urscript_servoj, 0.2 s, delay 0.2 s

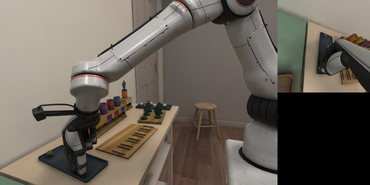R joints -37 25 98 -51 57 70, 600 311 790, -11 6 -99, 90 -42 -12, 15, tips 21 47 177, 34 82 179, 9 84 178, -14 57 94, -30 56 84. Torso joints 356. Base. Camera 227 621 1103, 44 -88 -19, -90 -44 -4
servoj([-0.6479, 0.4277, 1.7064, -0.8900, 0.9877, 1.2158])
rq_move(226)
set_thumb([0.021, 0.047, 0.177])
set_index([0.034, 0.082, 0.179])
set_middle([0.009, 0.084, 0.178])
set_ring([-0.014, 0.057, 0.094])
set_little([-0.030, 0.056, 0.084])
set_torso([0.356])
set_base([0.000, 0.000, 0.0000])

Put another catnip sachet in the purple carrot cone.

servoj([-0.6390, 0.4013, 1.6966, -0.8827, 1.0249, 1.1757])
rq_move(235)
set_thumb([0.021, 0.049, 0.176])
set_index([0.034, 0.080, 0.177])
set_middle([0.009, 0.081, 0.177])
set_ring([-0.014, 0.057, 0.090])
set_little([-0.029, 0.056, 0.081])
set_base([0.000, 0.000, 0.0001])
